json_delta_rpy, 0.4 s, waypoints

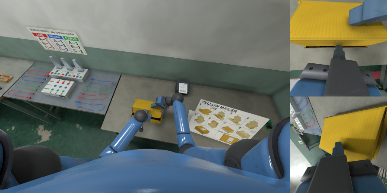R 482 -72 162, 16 65 -74, -18 -72 -67, 0. L 413 -20 125, 35 -16 -92, -41 -91 0, 0. Base. Camera 97 -2 944, 52 -2 -86, -3 -100 0

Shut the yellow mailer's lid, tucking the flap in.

{"right": {"position": {"x": -12.8, "y": 3.3, "z": -20.8}, "rotation": {"roll": 0.0, "pitch": 0.1, "yaw": 0.0}}, "left": {"position": {"x": 3.2, "y": -0.9, "z": -21.7}, "rotation": {"roll": 0.2, "pitch": 0.5, "yaw": 0.0}}, "base": {"forward": 0.1, "left": 0.1, "turn_left": 0.0}}
